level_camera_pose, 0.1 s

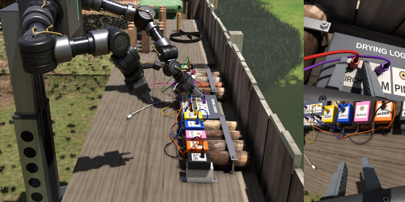R -15 556 1252, 35 85 40, 30 31 -90, 27. L 252 772 1764, 74 67 -3, -4 0 -100, 26. Base. Camera 1701, 0 42 91, 100 0 0
R496639563535585540530531410027 L563693691574567497496500400026 B500500500

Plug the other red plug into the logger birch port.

L561691691574567497496499400027
